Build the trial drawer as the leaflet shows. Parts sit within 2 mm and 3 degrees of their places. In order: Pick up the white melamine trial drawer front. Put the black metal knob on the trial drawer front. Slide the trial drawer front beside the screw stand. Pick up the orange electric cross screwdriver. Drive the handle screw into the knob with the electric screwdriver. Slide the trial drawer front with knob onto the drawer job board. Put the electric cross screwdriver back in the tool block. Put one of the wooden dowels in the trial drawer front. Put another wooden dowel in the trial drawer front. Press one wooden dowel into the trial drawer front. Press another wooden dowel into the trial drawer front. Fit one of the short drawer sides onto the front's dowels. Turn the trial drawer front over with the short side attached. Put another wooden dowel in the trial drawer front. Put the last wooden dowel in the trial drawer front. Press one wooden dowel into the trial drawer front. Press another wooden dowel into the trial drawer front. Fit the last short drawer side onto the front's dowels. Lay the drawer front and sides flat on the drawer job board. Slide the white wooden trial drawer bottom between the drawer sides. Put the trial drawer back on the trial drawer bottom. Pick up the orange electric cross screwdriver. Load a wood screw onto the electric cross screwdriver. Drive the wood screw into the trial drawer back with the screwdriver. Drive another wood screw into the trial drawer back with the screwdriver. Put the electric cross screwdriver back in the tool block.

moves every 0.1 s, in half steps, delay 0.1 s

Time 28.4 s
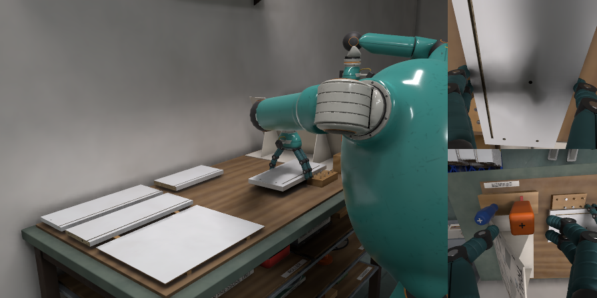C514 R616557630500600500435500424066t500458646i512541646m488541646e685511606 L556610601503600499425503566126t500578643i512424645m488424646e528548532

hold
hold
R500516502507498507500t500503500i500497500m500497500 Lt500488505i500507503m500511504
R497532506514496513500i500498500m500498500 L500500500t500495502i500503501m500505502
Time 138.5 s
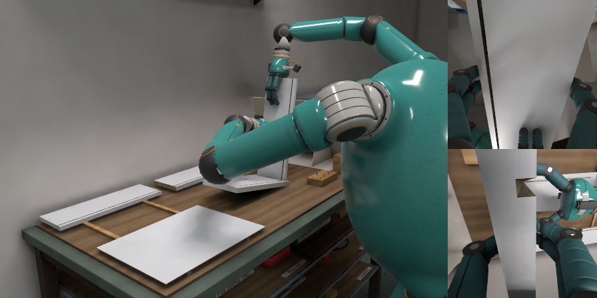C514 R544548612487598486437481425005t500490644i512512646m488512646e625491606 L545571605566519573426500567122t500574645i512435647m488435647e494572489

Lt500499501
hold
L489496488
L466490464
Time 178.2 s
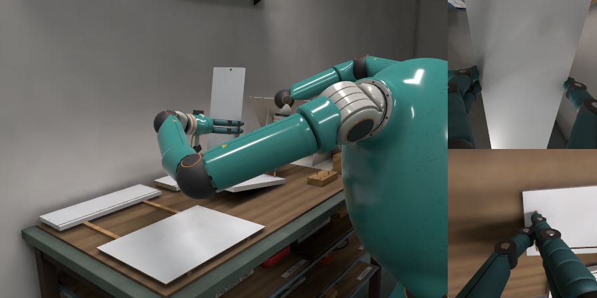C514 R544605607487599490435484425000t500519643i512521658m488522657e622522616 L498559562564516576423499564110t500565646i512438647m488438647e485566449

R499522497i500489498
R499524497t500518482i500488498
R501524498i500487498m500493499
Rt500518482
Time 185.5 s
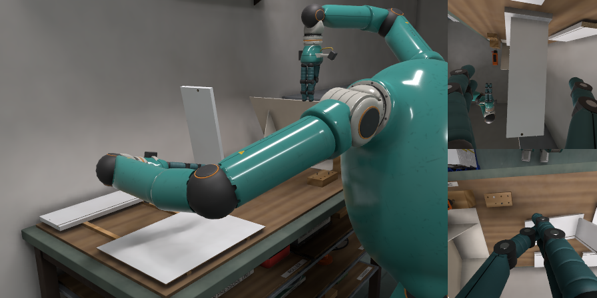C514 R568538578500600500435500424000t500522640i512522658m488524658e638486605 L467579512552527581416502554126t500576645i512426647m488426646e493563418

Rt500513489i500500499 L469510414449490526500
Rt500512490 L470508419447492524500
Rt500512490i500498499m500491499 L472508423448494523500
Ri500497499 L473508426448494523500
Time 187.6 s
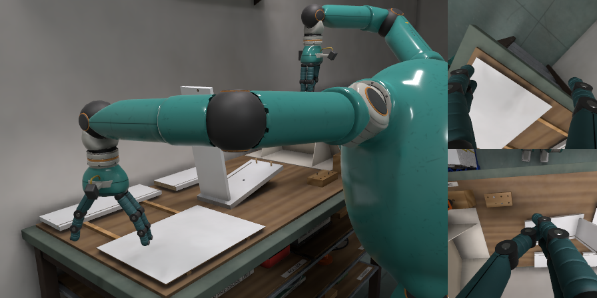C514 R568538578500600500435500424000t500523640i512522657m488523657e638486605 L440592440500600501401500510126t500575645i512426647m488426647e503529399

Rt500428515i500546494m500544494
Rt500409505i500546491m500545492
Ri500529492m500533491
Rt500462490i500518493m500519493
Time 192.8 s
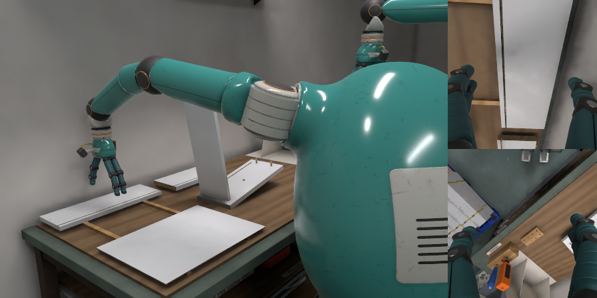C514 R604538549500600500402500482126t500425645i512574647m488574647e675486526 L408601547500600500424500565126t500575645i512426647m488426647e458517498

L496488496500500502500
L494482494500498502500
L491476491500498502500
L489470487500498504500
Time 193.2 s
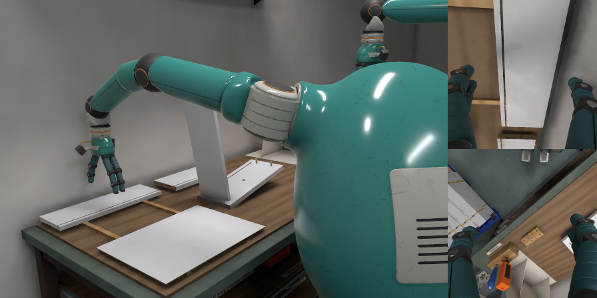C514 R604538549500600500402500482126t500425645i512574647m488574647e675486526 L407598546499600500424499565126t500575645i512426647m488426647e458515497

L487466483500496504500
L484464481498494504500
L484464477498494504500
L486464473498496504500
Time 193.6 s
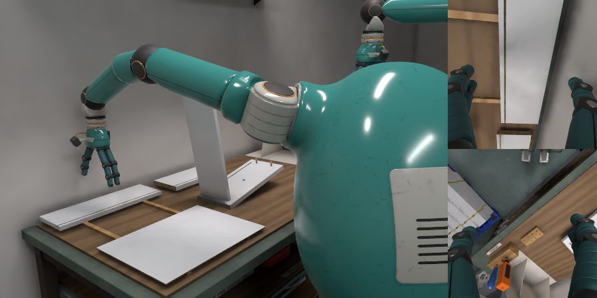C514 R604538549500600500402500482126t500425645i512574647m488574647e675486526 L404591542496600500422497562126t500575645i512426647m488426647e457510493

L486464469500496504500
L487468467500494502500
L489472467498494502500e489482461
L491478465498494502500
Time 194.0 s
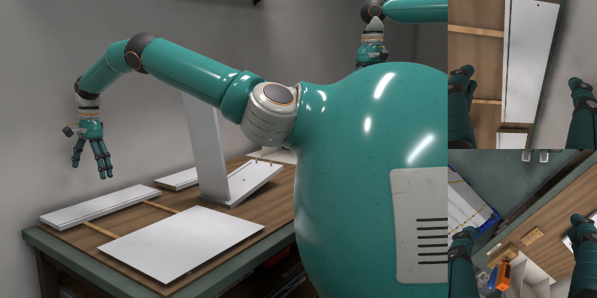C514 R604538549500600500402500482126t500425645i512574647m488574647e675486526 L400583536494600500420495559126t500575645i512426647m488426647e456504486

L495486464500494500500
L499492466500496498500e487494459
L504498470498496498500e485500461
L508506473498498498500e485504463
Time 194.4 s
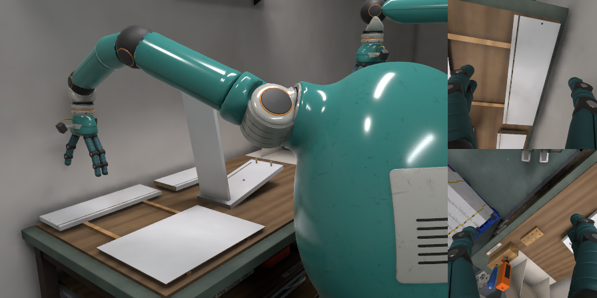C514 R604538549500600500402500482126t500425645i512574647m488574647e675486526 L399580528493600499417495556126t500575645i512426647m488426647e453501477

L510510479500500496500e487506465
L515518485e486514471
L519518492500500496500e486516471
L524522498500502496500e486518477
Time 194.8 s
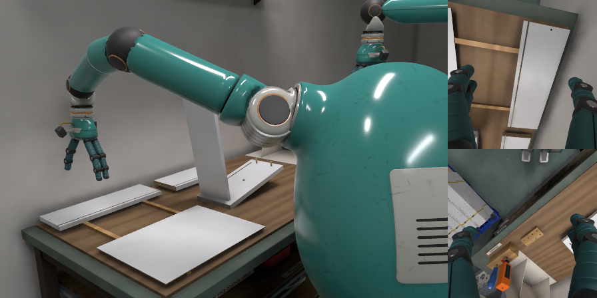C514 R604538549500600500402500482126t500425645i512574647m488574647e675486526 L402582523495600498417497555126t500575645i512426647m488426647e450503469

L524522502500504496500e488518481
L527522506500506496500e489522485
L527522512502506496500e489522489
L527518516502508498500e491520493
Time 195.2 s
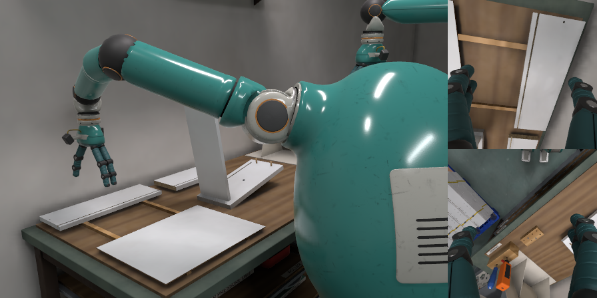C514 R604538549500600500402500482126t500425645i512574647m488574647e675486526 L407587523498600498418500558126t500575645i512426647m488426647e447507464

L525514516502508498500e492518495
L525516516502506498500
L523512516502506500500
L519510515500506500500
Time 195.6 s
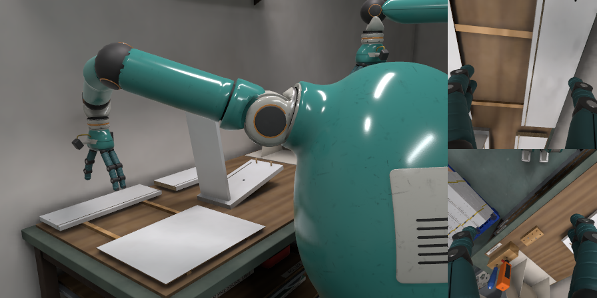C514 R604538549500600500402500482126t500425645i512574647m488574647e675485526 L413591527500600500422500562126t500575645i512426647m488426647e445511463

L515506513500504500500
L511506511
L507502508502502500500
L504500504
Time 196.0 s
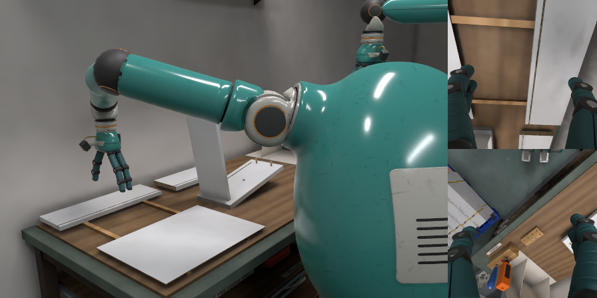C514 R604538549500600500402500482126t500425645i512574647m488574647e675485526 L416592530500600500423500564126t500575645i512426647m488426647e444514463

L502500500
hold
hold
L484512523
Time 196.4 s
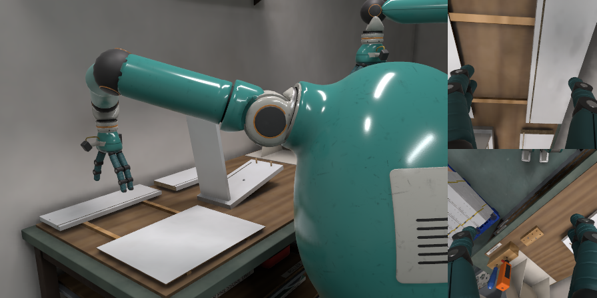C514 R604538549500600500402500482126t500425645i512574647m488574647e675485526 L417592530500600500424500565126t500575645i512426647m488426647e444513463

L469524545
L464534553500498498500
L464532557
L468532555500500500500
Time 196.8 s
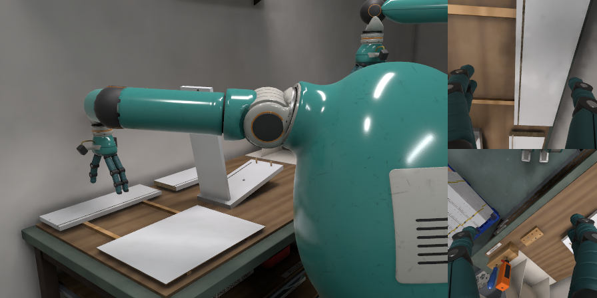C514 R604538549500600500402500482126t500425645i512574647m488574647e675485526 L411597540501600501424500565126t500575645i512426647m488426647e441532469

L472528548502500500500
L482518529
L493506511
hold
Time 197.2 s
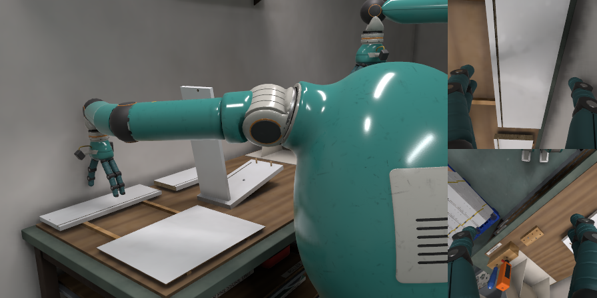C514 R604538549500600500402500482126t500425645i512574647m488574647e675485526 L406602548502600502424501565126t500575645i512426647m488426647e444543483

L500500500
L500504500
L500522500
L500542500498502498500
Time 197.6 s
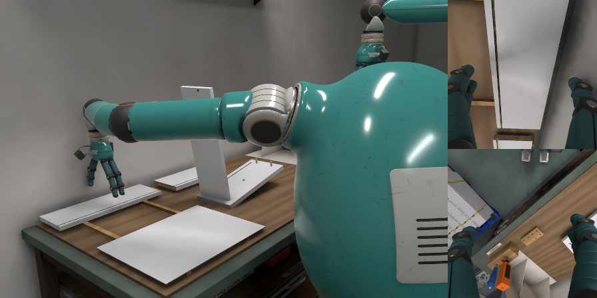C514 R604538549500600500402500482126t500425645i512574647m488574647e675485526 L406603548501600502424500565126t500575645i512426647m488426647e444543483

L500550498
L502546500
L502538500
L500528498
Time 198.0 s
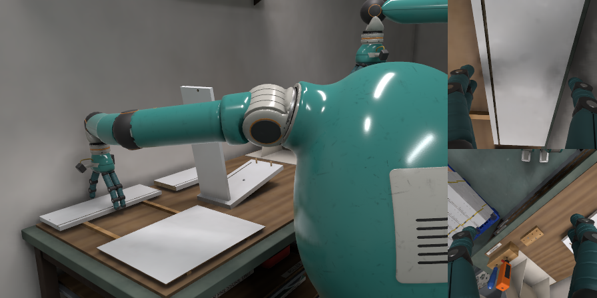C514 R604538549500600500402500482126t500425645i512574647m488574647e675485526 L406613548502600501424501565126t500575645i512426647m488426647e445548485

hold
L500504500
Lt500495500i500504500m500504500
Lt500494500i500505500m500505500
Lm500505500
Lt500496500i500504500m500504500
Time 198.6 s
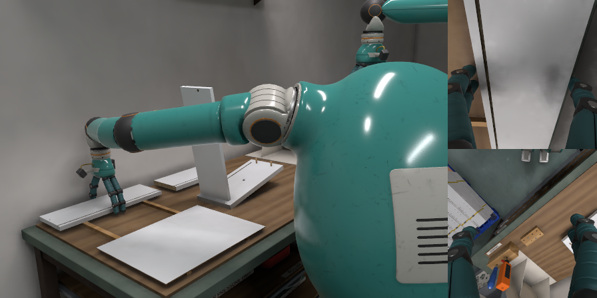C514 R604538549500600500402500482126t500425645i512574647m488574647e675485526 L406616548502600501424501565123t500570645i512430647m488430647e446549485

Lt500496500i500504500m500504500
Li500504500m500504500
Lt500502500i500504499m500504499
Li500504499m500504499
Lt500494502i500503501m500504501
Lt500477504i500514503m500515503
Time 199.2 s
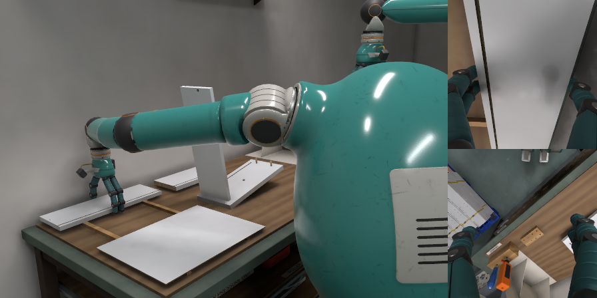C514 R604538549500600500402500482126t500425645i512574647m488574647e675485526 L406616548502600501424501565116t500570645i512436646m488436646e446549485

Lt500461502i500525503m500526503
Lt500459500i500532502m500532502
Lt500459500i500533501m500534501
Lt500460499
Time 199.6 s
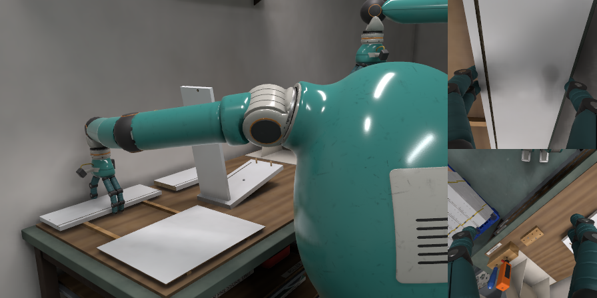C514 R604538549500600500402500482126t500425645i512574647m488574647e675485526 L406616548502600501424501565110t500565646i512437647m488437647e446549485

hold
hold
hold
hold
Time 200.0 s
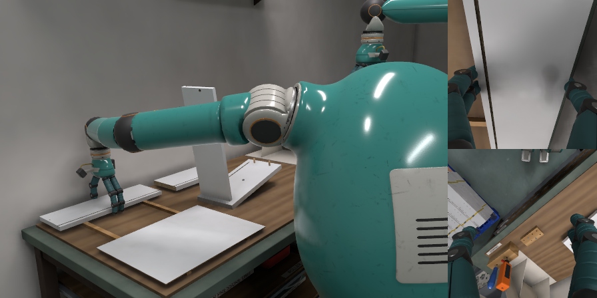C514 R604538549500600500402500482126t500425645i512574647m488574647e675485526 L406616548502600501424501565110t500565646i512437647m488437647e446549485

hold
L500480500
L500458500
L506430496
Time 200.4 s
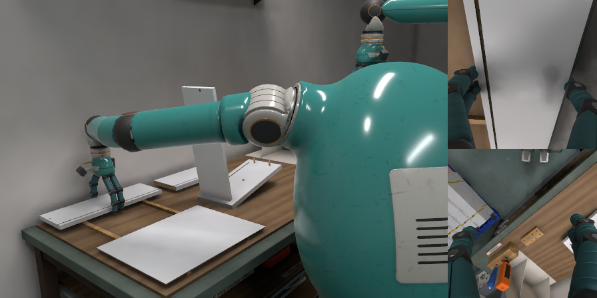C514 R604538549500600500402500482126t500425645i512574647m488574647e675486526 L406613548502600500424501565110t500565646i512437647m488437647e445549485

L517414487
L532410471
L549416458502500500500
L556418451
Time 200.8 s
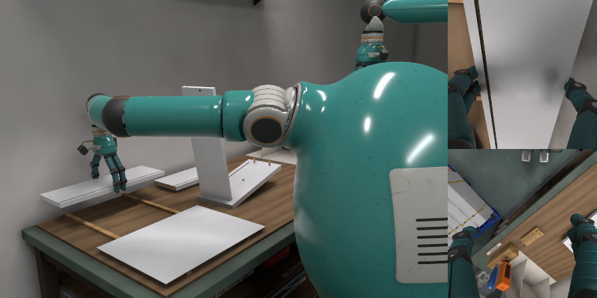C514 R604538549500600500402500482126t500425645i512574647m488574647e675485526 L411596543502600501424501565110t500565646i512437647m488437647e442538477

L556420450
L557424455
L555430462498500498500e557346484
L538448471e545402488
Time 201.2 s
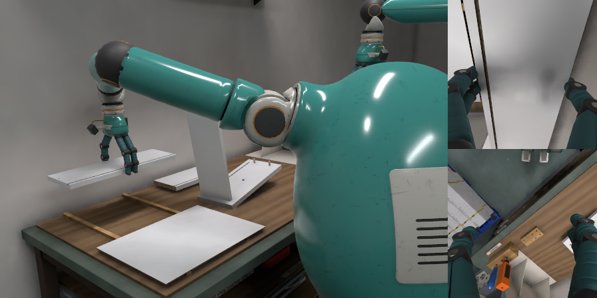C514 R604538549500600500402500482126t500425645i512574647m488574647e675485526 L424580533501600501424500565110t500565646i512437647m488437647e445509464

L513474485e521460492
hold
hold
hold
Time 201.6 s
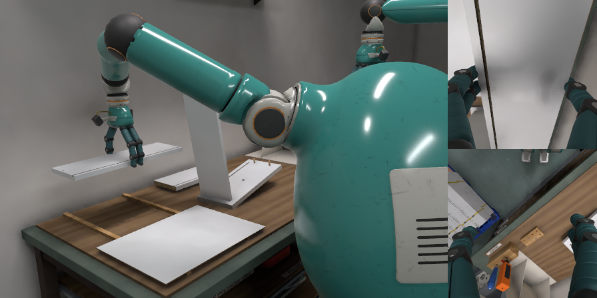C514 R604538549500600500402500482126t500425645i512574647m488574647e675486526 L427575530502600501424501565110t500565646i512437647m488437647e452496462

hold
B500499501
B501498507
B502495517
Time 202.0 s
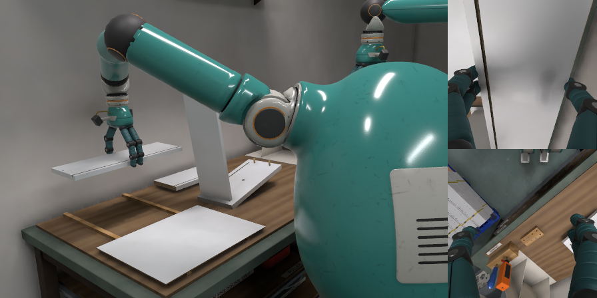C514 R604538549500600500402500482126t500425645i512574647m488574647e675485526 L427575530502600501424501565110t500565646i512437647m488437647e452496462

B503491529
B504487539
B506483549
B507481558
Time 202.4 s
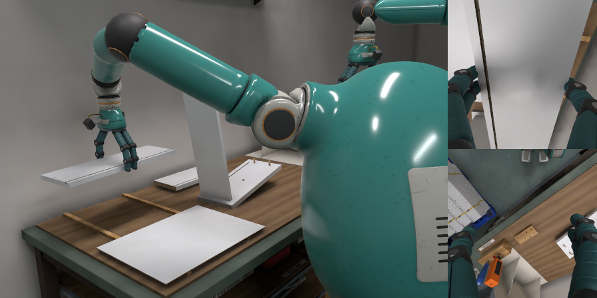C514 R599538553500600500404500472126t500425645i512574647m488574647e672485535 L424575516502600501418501557110t500565646i512437647m488437647e455497453

B508479565
B508477570
B509476574
B510476576
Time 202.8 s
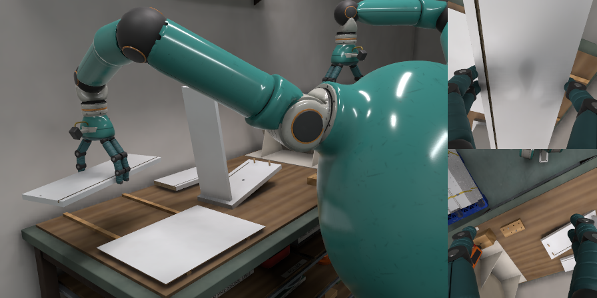C514 R587538559500600500412500453126t500425645i512574647m488574647e663485555 L423575487502600501408501539110t500565646i512437647m488437647e466496433

B510475578
B509476575
B509477573
B508478567
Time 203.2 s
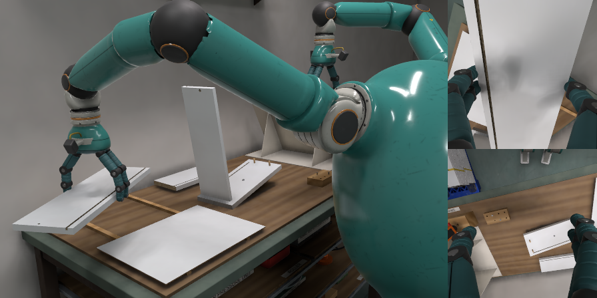C514 R572538563500600500425500434126t500425645i512574647m488574647e647485577 L430575455501600502401501517110t500565646i512437647m488437647e483496412

B507480561
B506483554
B505485545
B504488535
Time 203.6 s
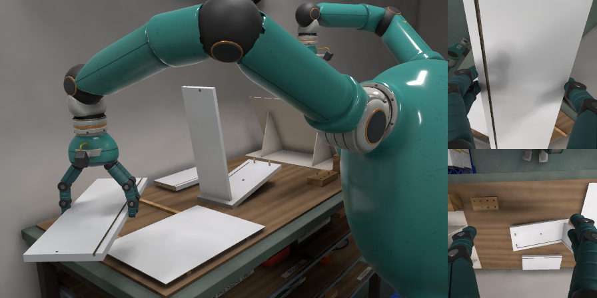C514 R560538563500600500438500421126t500425645i512574647m488574647e630485591 L440575431501600502400501499110t500565646i512437647m488437647e501496398

B503492524
B502496513
hold
hold
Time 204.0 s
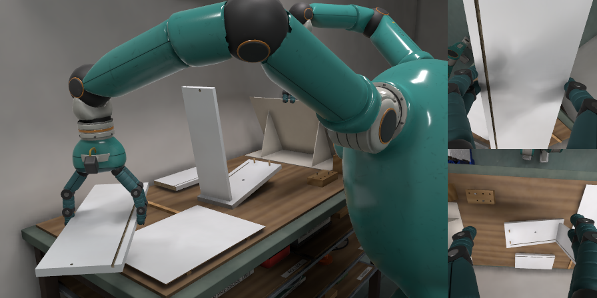C514 R556538563500600500443500418126t500425645i512574647m488574647e623485596 L444575424501600502400501492110t500565646i512437647m488437647e509496393

hold
hold
hold
hold
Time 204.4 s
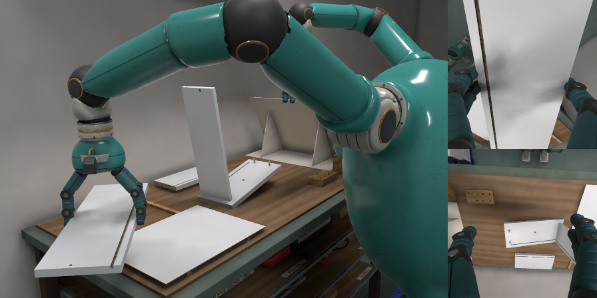C514 R556538563500600500443500418126t500425645i512574647m488574647e623485596 L444575424501600502400501493110t500565646i512437647m488437647e509497393

hold
Le500506494
Le499516486
Le499522483
Le497522485
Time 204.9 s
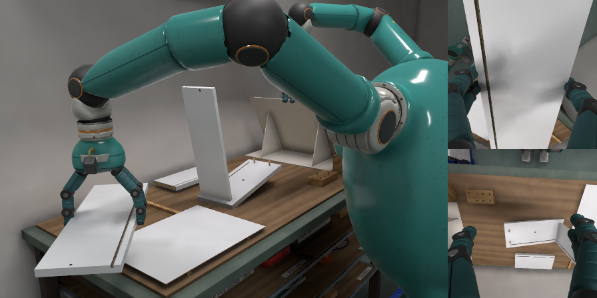C514 R556538563500600500443500418126t500425645i512574647m488574647e623485596 L444575424501600502400501493110t500565646i512437647m488437647e509498392

Le498520487
Le499516489
Le498516490
hold
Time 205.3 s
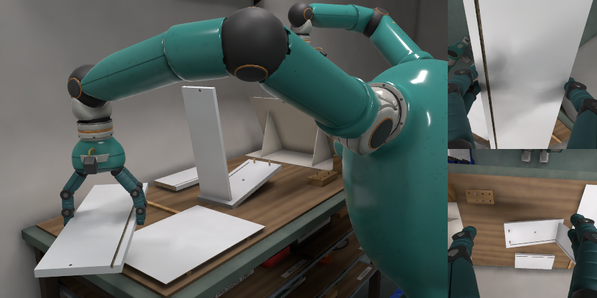C514 R556538563500600500443500418126t500425645i512574647m488574647e623486596 L444575424501600502400501493110t500565646i512437647m488437647e509503389

Le498512493
hold
Le500512494
hold
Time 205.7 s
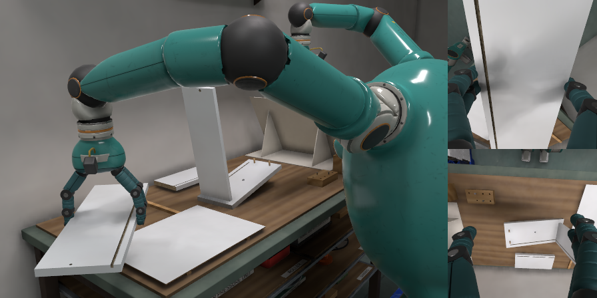C514 R556538563500600500443500418126t500425645i512574647m488574647e623485596 L444575424501600502400501493110t500565646i512437647m488437647e508505387

Le500510494
hold
hold
Le498510496
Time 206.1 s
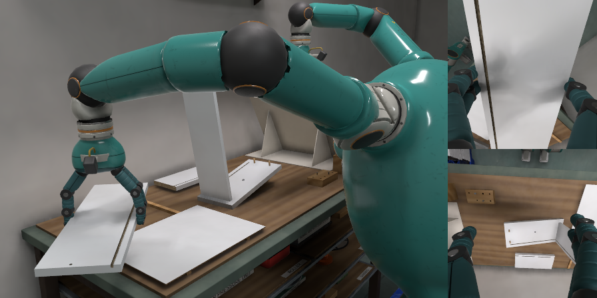C514 R556538563500600500443500418126t500425645i512574647m488574647e623485596 L444575424501600502400501493110t500565646i512437647m488437647e508507386

hold
hold
hold
hold
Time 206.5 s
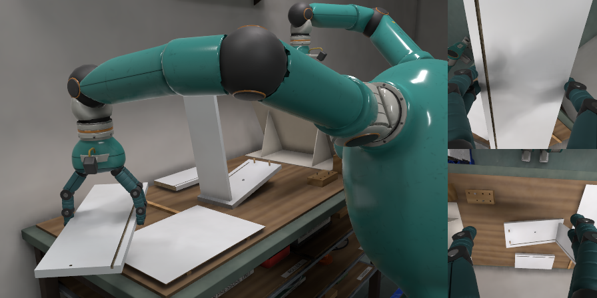C514 R556538563500600500443500418126t500425645i512574647m488574647e623485596 L444575424501600502400501493110t500565646i512437647m488437647e508508386

R492478491500502500500t500502500i500498500m500498500 L514492520511480491500
R482456482500504500500t500511500i500490500m500490500 L530486539521460484500
R478448476500504500500t500512500i500489500m500488500 L536482547524452478500
R480450477500504500500t500511500i500490500m500489500 L536482547524452475500
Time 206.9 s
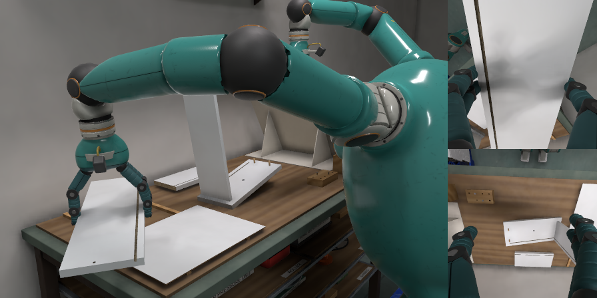C514 R554533561500600500442500419125t500428646i512571647m488571647e620483594 L447574428506599510403508478110t500565646i512437647m488437647e508508386

R480450477500506500500t500508500i500490500m500489500 L535484546521454473500
R480450480500506500500t500506500i500490500m500489500e478474471 L535484546519456472500
R480448477500504500500t500506500i500490500m500489500 L535484546517458467500
R480448477500504500500t500506500i500490500m500489500 L535484546516458466500
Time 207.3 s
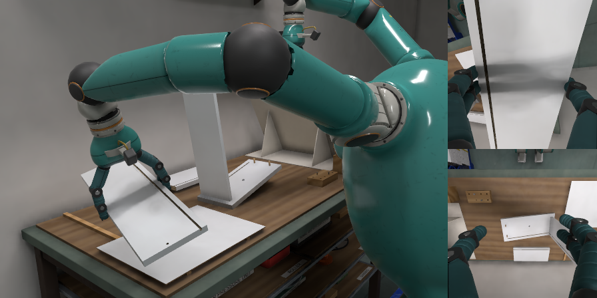C514 R549522556500600500439500421099t500441646i512557647m488556647e615479589 L455570439519593530420533450110t500565646i512437647m488437647e509507385

R478452476500504500500t500507500i500490500m500489500 L535486546514460462500
R477454475500504500500t500507500i500490500m500489500 L535484546511462459500
R472462471500504500500t500508500i500490500m500489500 L533484544510464458500
R469472466500504500500t500508500i500489500m500488500e468482460 L533486544508466457500
